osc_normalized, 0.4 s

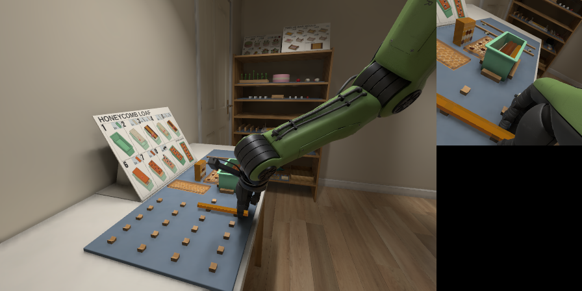R 231 -507 27, 13 -12 -98, -51 -86 3, 11, tips 15 33 125, 24 59 126, 7 59 126, -10 40 66. Base. Camera 396 -44 330, -21 -95 -25, -98 22 -1

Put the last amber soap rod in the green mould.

[0.000, 0.002, 0.015, -0.006, 0.001, 0.000, 1.00, 0.007, 0.078, -0.026, -0.008, -0.022, -0.010, -0.005, -0.019, -0.014, 0.000, 0.000, -0.019, 0.000, 0.000, 0.000]
